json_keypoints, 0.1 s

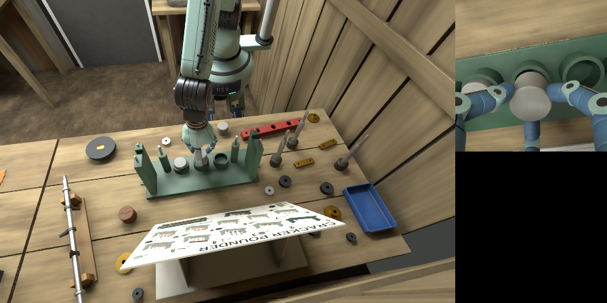R 467 -165 89, 0 0 -100, 64 77 0, 37, tips 0 -27 147, 22 13 146, -22 14 146. Base. Camera 872 -172 685, -55 13 -82, 18 98 4
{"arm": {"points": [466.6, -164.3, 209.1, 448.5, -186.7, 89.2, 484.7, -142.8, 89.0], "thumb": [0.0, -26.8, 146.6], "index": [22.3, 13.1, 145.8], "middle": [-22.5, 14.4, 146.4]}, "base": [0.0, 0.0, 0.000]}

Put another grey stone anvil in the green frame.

{"arm": {"points": [467.0, -163.1, 207.5, 453.6, -181.1, 87.7, 480.6, -148.3, 87.3], "thumb": [0.0, -4.2, 136.6], "index": [-2.5, -0.9, 132.0], "middle": [5.3, -2.8, 130.5]}, "base": [0.0, -0.1, 0.000]}
